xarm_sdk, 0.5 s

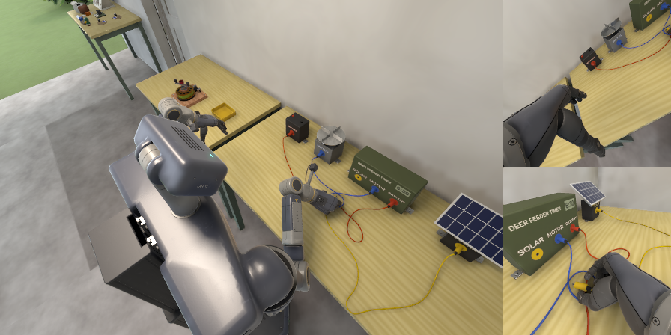R 533 -66 24, 60 11 -79, 18 -98 0, 15, tips 15 25 124, 15 68 125, 6 43 74, -10 40 66, -22 39 59. L 288 394 229, 0 0 -100, -100 0 0, 96, tips 15 12 123, 21 -106 124, 4 -106 125, -13 -107 122, -28 -104 102. Base. Camera 19 -343 925, 32 55 -77, 78 -61 -12
right.set_servo_cartesian([532.7, -66.5, 24.1, 179.7, -37.7, 10.7])
right.set_gripper_position(135)
right.move_thumb(15.5, 25.4, 124.4)
right.move_index(15.3, 67.9, 125.3)
right.move_middle(6.4, 43.5, 74.0)
right.move_ring(-10.0, 40.4, 65.9)
right.move_little(-21.7, 39.2, 59.3)
left.set_servo_cartesian([287.5, 393.7, 229.5, 179.9, -0.1, -90.0])
left.set_gripper_position(850)
left.move_thumb(15.0, 12.0, 123.1)
left.move_index(21.1, -105.7, 124.2)
left.move_middle(4.0, -106.2, 125.3)
left.move_ring(-12.5, -106.9, 121.5)
left.move_little(-28.1, -104.4, 102.2)
base.move(0.0, 0.0, 0.0)

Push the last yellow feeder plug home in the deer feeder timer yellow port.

right.set_servo_cartesian([535.5, -65.4, 13.6, 179.8, -37.7, 10.2])
right.set_gripper_position(125)
right.move_thumb(14.6, 27.5, 124.3)
right.move_index(14.8, 65.8, 125.3)
right.move_middle(6.6, 43.1, 73.7)
right.move_little(-21.6, 39.2, 59.4)
left.set_servo_cartesian([287.2, 393.5, 229.6, 179.9, 0.0, -90.0])
base.move(0.1, 0.0, 0.0)
